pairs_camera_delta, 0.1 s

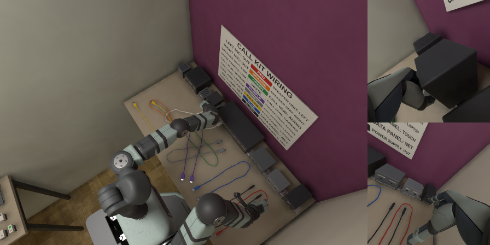R 338 375 1125, 4 22 98, 97 -24 1, 60, tips 13 -11 103, 13 88 104, 6 36 63, -8 34 56. L 158 -92 1525, 32 24 92, 61 69 -39, 6, tips 4 -28 102, 12 -57 107, 6 -38 52, -9 -37 46. Base. Camera 1411, -9 -42 -91

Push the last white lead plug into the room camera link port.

R: position x=-1 y=+0 z=-1 rotation rx=+0.1 ry=+0.1 rz=-0.1 grip=+1 thumb thumb_x=+0 thumb_y=+0 thumb_z=+0 index index_x=+1 index_y=+1 index_z=+0 middle middle_x=-1 middle_y=+1 middle_z=+0 ring ring_x=+0 ring_y=+0 ring_z=+0 | L: position x=-1 y=+1 z=-2 rotation rx=-1.0 ry=-0.5 rz=+0.3 grip=+2 thumb thumb_x=+0 thumb_y=+4 thumb_z=+0 index index_x=+0 index_y=+1 index_z=-1 middle middle_x=+0 middle_y=+0 middle_z=+0 ring ring_x=+0 ring_y=+0 ring_z=+0
